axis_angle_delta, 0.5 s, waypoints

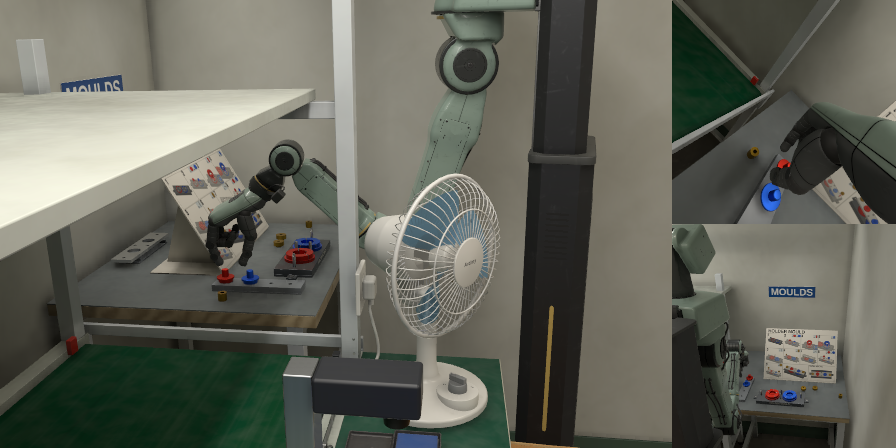R 567 162 886, 7 -4 -100, 94 34 5, 18, tips 19 30 149, 20 82 150, 8 53 89, -13 48 80. Base. Camera -149 1437 1371, 33 -90 -27, -94 -33 -3

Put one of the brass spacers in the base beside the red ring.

position: 0.7 3.8 -4.3; rotation: 0.75 0.39 0.53 4.0; gripper: 1.8; thumb: 0.0 -0.1 0.0; index: 0.0 0.0 0.0; middle: 0.0 0.0 0.0; ring: 0.0 0.0 0.0
